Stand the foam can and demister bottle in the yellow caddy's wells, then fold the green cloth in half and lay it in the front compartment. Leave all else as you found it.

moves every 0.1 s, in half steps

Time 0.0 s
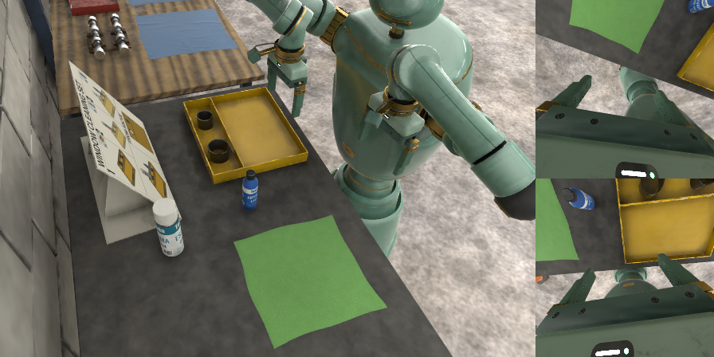C548 R521656452500600500453500588110e498608520 L572649400500600500452500588110e619623353

hold
R506506496498498504500 L490506492498502504500
R512518488494496508495 L472520480498508512500
R520530476488492514500 L453534463496512520500
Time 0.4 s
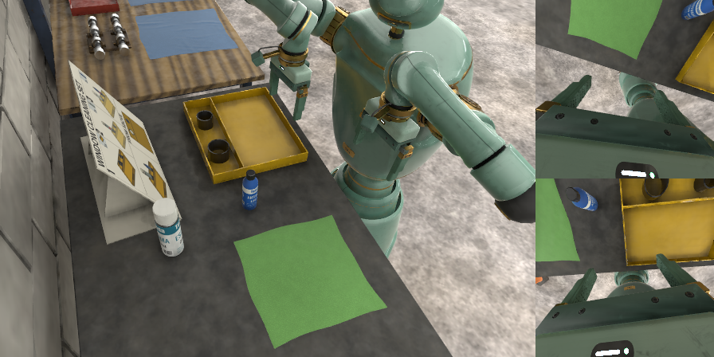C548 R523659450495600496451501587105e498608519 L567653397494600499456498590110e620624353

R528540468484488520496 L435546449492516526496
R531546466482486524500 L425550443492518528500
R533550464480486526497 L421552441492520532500
R535550463480486524500 L421552441489520534500
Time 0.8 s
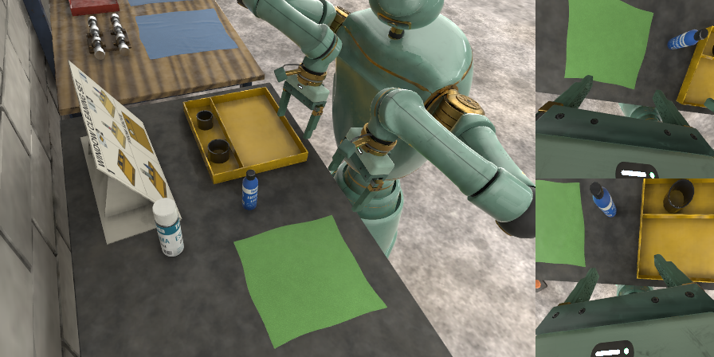C548 R529669442478596481442503581098e499611512 L550664384473596496469496595106e623633351

R535548463480486524496 L421552441490520532496
R535548463480486526500 L421552441492520532500
R535548465480486526497 L421550441491520534500
R535546465482488524500 L423548443489518534500
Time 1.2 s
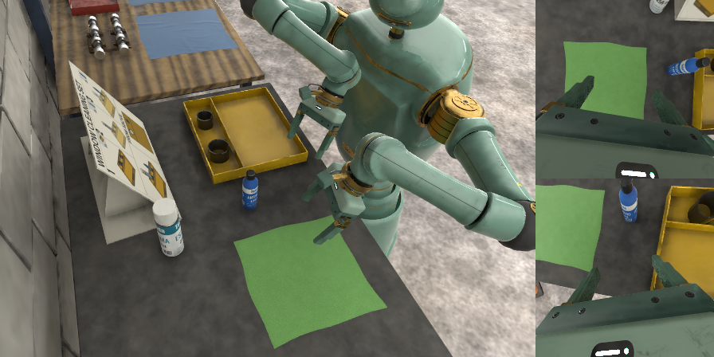C548 R537680434463586465433502574091e503612499 L533676371451587495485497599102e627642350

R533542466482488522500 L427546447492518532500e508518500
R524532476486490516500 L439538455494516526500e506498500
R512516488492494510500 L457526465494510520497e504490500
R504506496 L476514482496506514497e504492500
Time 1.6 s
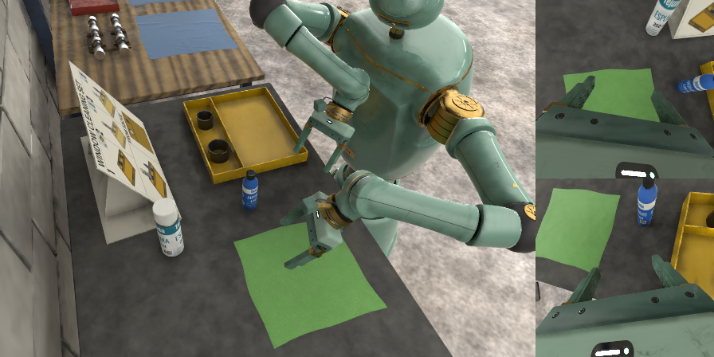C548 R541686429457578455428500570091e510613489 L521684362437578497496500600099e627643350

L492504494e504496500
hold
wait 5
R502498502 L500498502
hold
